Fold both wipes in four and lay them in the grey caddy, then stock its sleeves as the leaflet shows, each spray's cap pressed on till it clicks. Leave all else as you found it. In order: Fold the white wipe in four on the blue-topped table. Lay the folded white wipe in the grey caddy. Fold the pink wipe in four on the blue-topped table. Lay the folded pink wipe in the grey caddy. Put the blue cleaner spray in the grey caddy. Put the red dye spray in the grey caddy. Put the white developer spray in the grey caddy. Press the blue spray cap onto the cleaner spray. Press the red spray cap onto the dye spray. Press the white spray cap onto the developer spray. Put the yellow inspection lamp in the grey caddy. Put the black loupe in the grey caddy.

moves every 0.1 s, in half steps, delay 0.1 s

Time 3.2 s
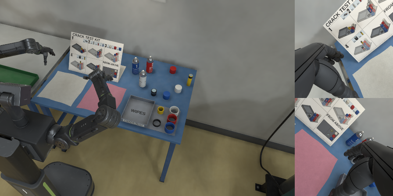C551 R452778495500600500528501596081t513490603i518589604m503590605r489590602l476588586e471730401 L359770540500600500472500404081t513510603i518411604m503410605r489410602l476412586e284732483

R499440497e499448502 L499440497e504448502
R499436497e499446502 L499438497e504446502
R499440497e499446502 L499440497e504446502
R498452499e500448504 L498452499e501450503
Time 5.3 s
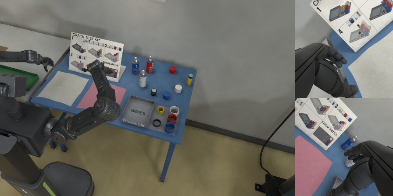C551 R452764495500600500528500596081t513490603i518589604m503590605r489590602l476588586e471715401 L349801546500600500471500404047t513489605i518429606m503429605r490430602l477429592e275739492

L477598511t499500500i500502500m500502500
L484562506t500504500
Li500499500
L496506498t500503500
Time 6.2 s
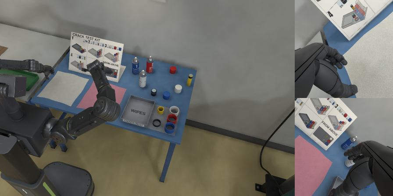C551 R452764495500600500528500596081t513490603i518589604m503590605r489590602l476588586e471714401 L345820549500600500471500404044t513489604i518432605m504432605r490432602l477430592e273750495

L501496498
hold
hold
L499498497
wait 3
R509496495503504503500
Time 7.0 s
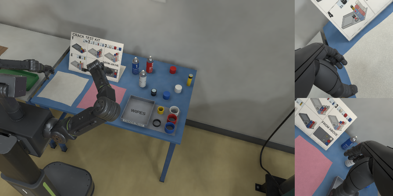C551 R452764495500600500528500596081t513490603i518589604m503590605r489590602l476588586e471714401 L345820549500600500471500404044t513489604i518432605m504432605r490432602l477430592e273750495

R524492491507512510500
R544488485511522518500
R563488478514532526500e527538455
R579490473518540537500e533552443
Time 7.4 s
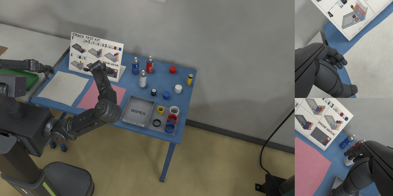C551 R456763494495600503533499594081t513490603i518589604m503590605r489590602l476588586e473717398 L345820549500600500471500404044t513489604i518432605m504432605r490432602l477430592e273750495

R588496468520546547500e538570436
R589508469524550557500e545596437
R583524472524550568500e546618444
R568542485524548577500
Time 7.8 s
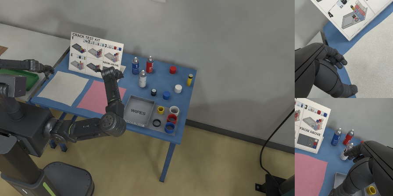C551 R469762490472594519557500582081t513490603i518589604m503590605r489590602l476588586e479729387 L345820549500600500471500404044t513489604i518432605m504432605r490432602l477430592e273750495

R545562503519542584500
R515584529514534584500e535662519
R478606558506520578500e528668555
R435626584497504565500e514664593
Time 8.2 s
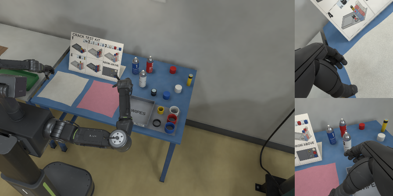C551 R478770490440569541571522567081t513490603i518589604m503590605r489590602l476588586e487754383 L345820549500600500471500404044t513489604i518432605m504432605r490432602l477430592e273750495

R385632606488486545500e500642630
R340626618484472526500e485612656
R302608618481462507500e470576675
R273588609484454492500e454544686
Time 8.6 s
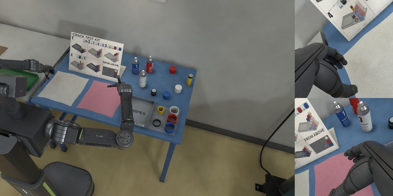C551 R462792507420547536558547567081t513490603i518589604m503590605r489590602l476588586e488780401 L345820549500600500471500404044t513489604i518432605m504432605r490432602l477430592e273750495

R259570591485450475500e438508692
R261556570489448462500e425476686
R278546552495450449500e413446674
R308538535500452438500e404426656
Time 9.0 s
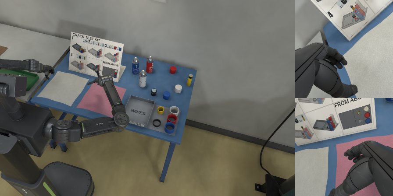C551 R423806524418557507542550576081t513490603i518589604m503590605r489590602l476588586e479784434 L345820549500600500471500404044t513489604i518432605m504432605r490432602l477430592e273750495

R344534523505458432500e399410634
R382528516511462428500e399402610
R418522515516470428500e401400584
R450514519518474431500e406410565
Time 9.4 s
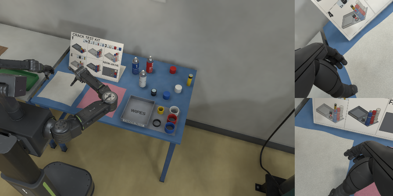C551 R394814529446583489536534587081t513490603i518589604m503590605r489590602l476588586e462770458 L345820549500600500471500404044t513489604i518432605m504432605r490432602l477430592e273750495

R471506520520480437500e415416546
R489498519519484445500e426426532
R499494517517490455500e437440522
R504490515513494466500e451460515
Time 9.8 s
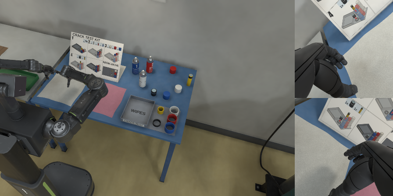C551 R388816533483598494532511594081t513490603i518589604m503590605r489590602l476588586e447754468 L345820549500600500471500404044t513489604i518432605m504432605r490432602l477430592e273750495

R505492509510496478500e470476508
Re485488504
R503498499
hold
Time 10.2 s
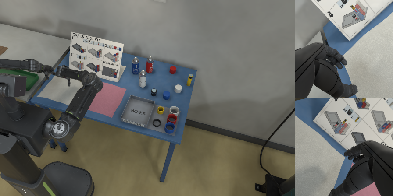C551 R389815536500600500530500595081t513490603i518589604m503590605r489590602l476588586e441748469 L345820549500600500471500404044t513489604i518432605m504432605r490432602l477430592e273750495

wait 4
R502498496
R503496495
hold
hold
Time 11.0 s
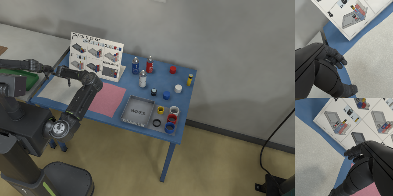C551 R389815536500600500530500596081t513490603i518589604m503590605r489590602l476588586e441748469 L345820549500600500471500404044t513489604i518432605m504432605r490432602l477430592e273750495

hold
R503528497t500501501i500499501m500498500r500498500l500499501 L502520496
R503556497t500507501i500493501m500493500r500493500l500495503 L502542496
R504578495t500511501i500488501m500488500r500488500l500491504 L502560496
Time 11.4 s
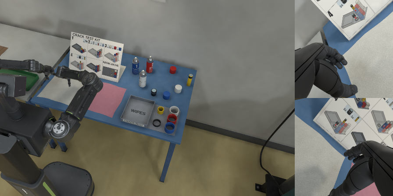C551 R389817535500600500530500596081t513491604i518587605m503588605r490588602l476587586e441748469 L345821549500600500471500404044t513489604i518432605m504432605r490432602l477430592e273750495

R503578497t500514501i500490500m500488500r500488500l501491504e490546511 L501562498
R503570497500498500500t500512500m500488500r500488500l501492503e486538511 L502556496
R502560496t500510500i500493499m500489500r500490500l500491502 L502548496
R502554496t500505500i500497500m500495500r500495500l500492501 L502542496
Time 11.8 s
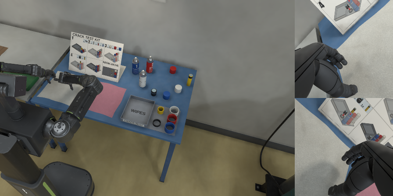C551 R390831535500600500529500596055t513506605i518575606m503573605r490573602l477576591e440756471 L345832549500600500471500404044t513489604i518432605m504432605r490432602l477430592e275756496

R502548496t500504500i500496500m500496500r500497500 L501538498
R502534496t500501500i500499500m500499500l500499500 L501528498
Rt500506500i500497500m500498500
Rt500501500i500497500m500499500
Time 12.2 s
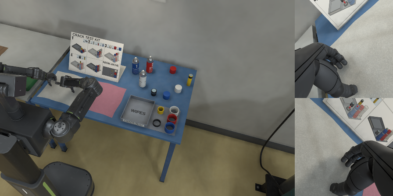C551 R390838535500600500529500596046t513511605i518570606m503568605r490569602l477570592e439761472 L345838549500600500471500404044t513489604i518432605m504432605r490432602l477430592e276760498

Rt500505500m500498500
R501498498t500498500m500501500
Rm500501500
R501504498 L502502496
R501508498e499520502 L503506497
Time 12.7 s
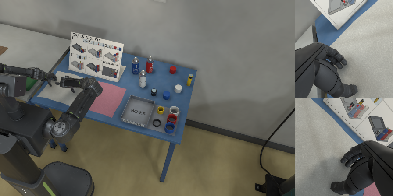C551 R390839535500600500529500596043t513512605i517568606m503568605r490569602l477570592e439762472 L345838549500600500471500404044t513489604i518432605m504432605r490432602l477430592e276760498

R501512498e499524502 L502510496
R501512498e503528497 L501512498e511500505
R501512498e501520498 L501514498e511500505
R502498496e497498501 L501496498e500500500
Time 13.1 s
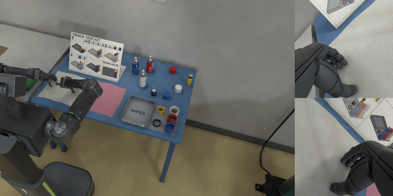C551 R389840535500600500529500596044t513511605i517567605m503568605r490569602l477570592e439764472 L345840549500600500471500404044t513489604i518432605m504432605r490432602l477430592e277761498

hold
hold
hold
hold
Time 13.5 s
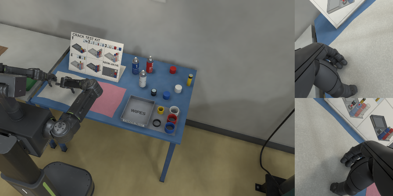C551 R389840535500600500529500596044t513511605i517568605m503568605r490569602l477570592e439764472 L345840549500600500471500404044t512489604i518433605m503432605r490432602l477430592e277761498

hold
L502498496
R503502499 L502502496
R503504499t500504500i500496500m500496500r500496500l500496500 Lt500496500i500504500m500504500r500504500l500504500
R503506499t500505500i500495500m500495500r500495500l500495500 Lt500495500i500505500m500505500r500505500l500505500
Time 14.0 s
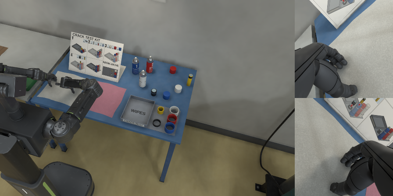C551 R390840535500600500529500596044t513511605i517568605m503568605r490569602l477570592e439764472 L345840549500600500471500404044t512489604i518432605m503432605r490432602l477430592e277761498

R502506496i500495500m500495500r500495500 L501502498t500495500i500505500m500505500r500505500l500505500
Rt500505500i500495500m500495500r500495500l500495500 Lt500496500i500505500m500505500r500505500l500505500
Ri500494500m500495500r500495500l500495500 Lt500496500i500505500m500505500r500505500l500505500
Rt500505500i500494500m500495500r500495500l500495500 L503504499t500496500i500506500m500505500r500505500l500505500
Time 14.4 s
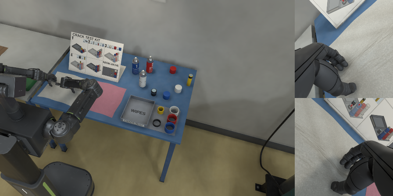C551 R390840535500600500529500596036t513514605i517563606m503562605r490563602l477564592e439764472 L345840549500600500471500404034t513484605i518438605m504438605r490438602l477436592e277761498

Rt500505500i500494500m500495500r500495500l500495500 Lt500496500i500506500m500505500r500505500l500505500
R503504499t500505500i500494500m500495500r500495500l500495500 Lt500495500i500506500m500505500r500505500l500505500
Rt500506500i500494500m500495500r500495500l500495500 Lt500495500i500506500m500505500r500505500l500505500
Rt500506500i500494500m500495500r500495500l500495500 Lt500495500i500506500m500505500r500505500l500505500
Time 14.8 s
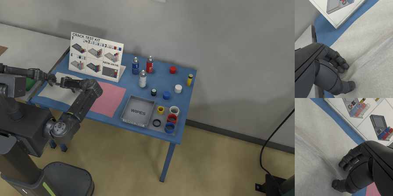C551 R390840535500600500529500596025t513518605i517556606m504556605r490556602l477557592e439764472 L345840549500600500471500404024t512481605i518445606m504444605r490444602l477443592e277761498

R501506498t500506500i500494500m500495500r500495500l500494500 Lt500495500i500506500m500505500r500505500l500505500
Rt500506500i500494500m500495500r500494500l500495500 Lt500494500i500506500m500505500r500505500l500505500
R501504498t500507500i500494500m500495500r500494500l500494500 Lt500494500i500506500m500505500r500505500l500505500
Rt500507500i500493500m500495500r500494500l500494500 Lt500494500i500507500m500505500r500505500l500505500
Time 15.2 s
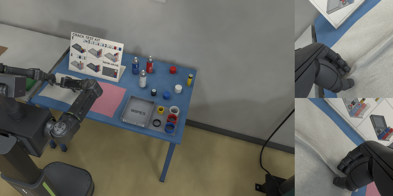C551 R390840535500600500529500596013t512523605i517548606m504550605r490550602l476551592e439764472 L345840549501600500471500404012t512476605i518452606m504450605r490450602l477449592e277761498

Rt500507499i500493499m500495500r500494500l501494500 Lt500494500i500507499m500505500r500506500l500505500
R502506501501502498500t500508499i500494498m500495499r500494500l501494500 Lt500493500i500507498m500505500r500506500l500505500
Rt500507499i500495498m500494499r500494500l501495500 Lt500492499m500506499r500506500l500505500
Rt500502500m500495500 Lt500497499m500506500r500505500l501505500
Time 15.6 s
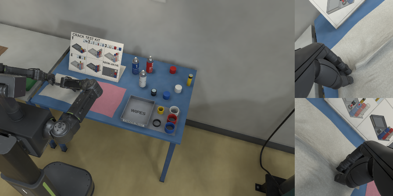C551 R390840535500600500529500596002t512529605i518542606m503544605r489542603l477543592e439764472 L345840549500600500471500404002t512471606i518457606m504457606r490457603l476455592e277761498

R503504499t501502499m500495500 Lt500490497i499506498m500502499
Rt501509498m500499499 Lt501484495i499509497m500503498
Rt502516495i499495498m500499498 L499504497t502479492i498511495m500503497
R501506498t502520493i499492497m500497497
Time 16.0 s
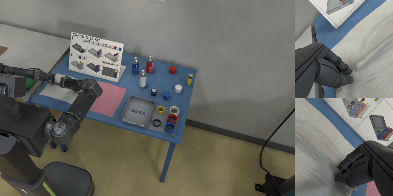C551 R390840535500600500530500596000t512529605i518541605m503540606r490538603l477540592e439764472 L345840549500600500471500404000t513470605i518458606m503459606r489462603l477460592e277761498

Lt502480493
Rm501496498
hold
hold
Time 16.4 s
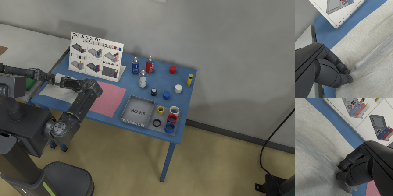C551 R389840535500600500530500596000t512532605i519542606m503542605r490538603l477540592e439764472 L345840548500600500471500404000t512469605i515457606m503458605r490462603l477460592e277761498

hold
R504476502 L501476503
R506448507 L503446508
R508418521 L506418520502500501500
R512406532500498500500t502517494m500495498e503450495 L512406532e511454501
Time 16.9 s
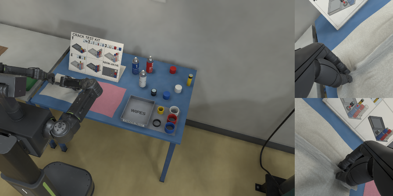C551 R390837536501600500530500596000t512533604i519542606m504542605r490538603l477540592e439762472 L345837549500600500471500404000t512469605i514457606m503458605r490462603l477460592e276760498

R517402550 L515404549e524450505
R523406566 L521406565e539456511
R522410576t502517494i497489496 L524410573
R524414577m501494497 L524414573499498502500
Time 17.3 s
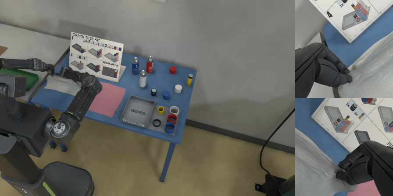C551 R392821544501600500529500596000t513534605i520543606m503542606r490538603l477540592e439755471 L348821557500600500471500404000t512469605i514457606m503458605r490462603l477460592e279751498

R520422567 L522422563
R519438550 L517436550
R511460529 L511460529
hold
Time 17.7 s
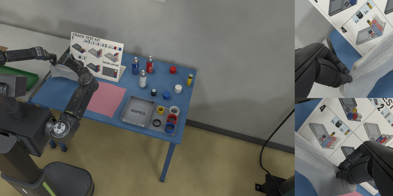C551 R396807556500600499529501596000t512534605i518543606m504542606r490538603l477540592e434752473 L351807569499600499472499404000t512469605i514457606m503458605r490462603l477460592e287747500

L502494501
L501498498
hold
hold
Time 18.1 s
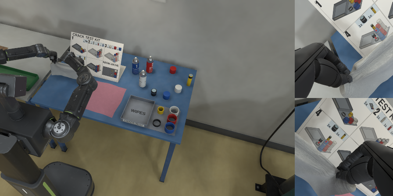C551 R396805558500600500529500596000t512534605i518543606m504542606r490538603l477540592e433752473 L352805571499600500472500404000t512469605i514457606m503458605r490462603l477460592e288747500

hold
hold
R496518472503500499500 L493518472503500499500
R488536446 L483536446505500498500
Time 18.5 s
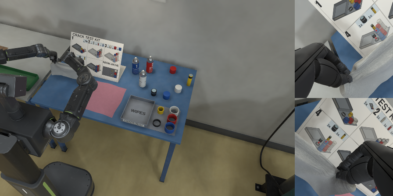C551 R396805558501600500529500596000t512534605i518543606m504542606r490538603l477540592e433752473 L352805571499600500472500404000t512469605i514457606m503458605r490462603l477460592e288747500

R478546415504498500500e542492486 L473546415505500498500e440506477
R474544400505498498500e540488485 L471544401505500498500e436504471
R473548393507500499500e532496488 L470548394505500498500
R474558395505500498500e523510493 L473558397505500498500
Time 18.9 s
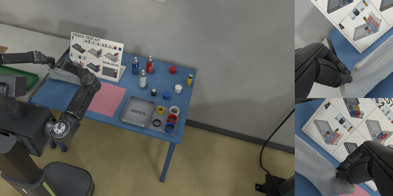C551 R393812547501600503528497596000t512534605i518543606m504542606r490538603l477540592e439750471 L348812560500600503472503404000t512469605i514457606m503458605r490462603l477460592e279748497

R476572405504500500500e514520498 L475572407505500498500
R480580414503500499500 L476582414
R482580424503500499500 L478582424503500499500
R484576431503500499500 L481576432503500499500
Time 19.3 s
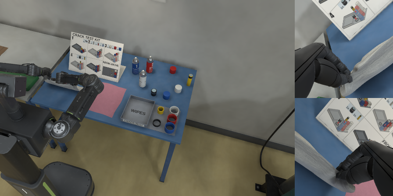C551 R388823531502600507528493596000t512534605i518543606m504542606r490538603l477540592e442753470 L344823544502600507472507404000t512469605i514457606m503458605r490462603l477460592e270753493

R484566435503500499500 L483566437503500499500
R485556438503500499500 L483556437504500500500e474550486
R486540436503500499500 L482542434e471544482
R486528436503500499500m500494497 L483528437504500500500t502482493
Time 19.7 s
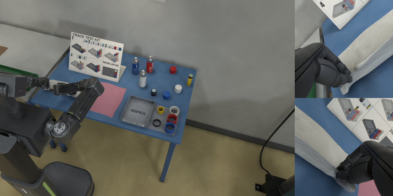C551 R385835520503600509528491596000t512534605i518543606m504542606r490538603l477540592e442760471 L340835533502600509472509405000t512469605i514457606m503458605r490462603l477460592e265761491

R489514453t501509496i499496498m500500498r499506500l499504500e489508504 L488514455t502489496i502507498m501499499r499494500l499495501
Rt501494499i500508500m500509499r499515501l498515501 Lt501503499i503494500m501490500r499485501l497484502
Rt501484500i500512499m500520501r499523501l499521500 Lt500513499i502483500m501485500r499477501l499477500
Rt500481500i500516500m500517500r501515500l500515500 Lt500516499i502483500m500483500r501485500l500483499
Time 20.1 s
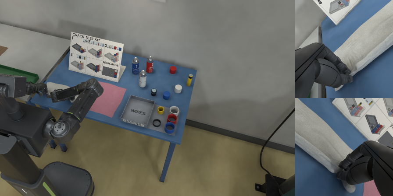C551 R383839511504599510528489595000t512534604i518546606m503545605r489544603l476545592e440762472 L338839524503599511472511405000t513469605i516456606m503455605r489456603l476454593e262766488

Rt500487500i500513499r501506498 Lt500512500i501486499r501493498l502493499
Rt500495500i500507500m500503499r501504499l501505499 Lt500505500i500495499r501496499l501497499
R502498496502500501500i500502500 Li500498500
hold
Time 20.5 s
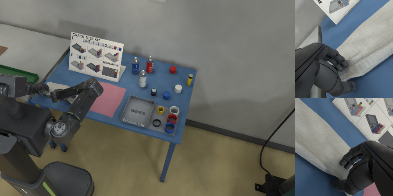C551 R383839511504599510528490595032t513517604i518561605m503562605r489559602l476561592e440762472 L338839525502599511472511405032t513483604i518439605m503439605r489440602l476438592e262766488

hold
R501500498
hold
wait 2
R501470498498492499500t500498500i500502500m500502500r500502500l500502500 L502470496500508500500t500503500i500497500m500497500r500497500l501496500
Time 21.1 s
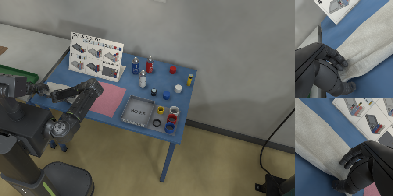C551 R383839511503599510528489595032t513517604i518562605m503562605r490562602l477564592e440762472 L338839525502599511472511405033t513483604i518438605m503438605r490438602l476437592e262766488

R501444498498482499500t500492500i500508500m500508500r500508500l501506500 L502444496499518502500t500508500i500492500m500492500r500492500l501493500
R496430505498470499500l501505500 L506430496499528502500t500507500i500493500
R493438510498464499500l500504500e525450483 L513440495499536502500l500496500
R489454519498458499500l500503500e520460485 L520456496499542502500l500498500
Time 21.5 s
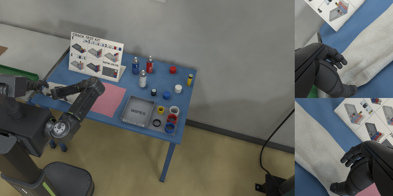C551 R382831512503600510517490598046t513510605i518569606m503569605r490569602l477569592e443757470 L338831524503599510461510408046t513490604i518431606m503431605r490431603l477430592e259763485

R488470525498456499500e514472489 L524470496498544504500
R485484528496456498500e510482492 L524480496498544504500
R484488530496456498500e507486494 L527486495497544503500e504492502
R484490530496456498500e502488496 L526490492497544503500
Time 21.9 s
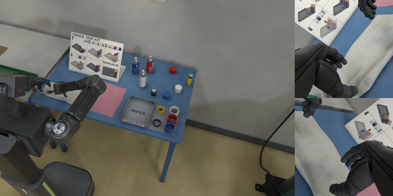C551 R380826517502600508491492599048t513509604i518570605m503570605r490570602l477572592e446751468 L342826524503600508439508421048t513491604i518431605m503430605r490430602l477429592e257758484

R484490530498456499500e499486497 L528490493497544503500
R484490530498456499500 L528490493499546502500e515488511
R483492527497456501500 L527490495499546502500e516492514
R482490529496454500500 L527490495499544502500e517492515
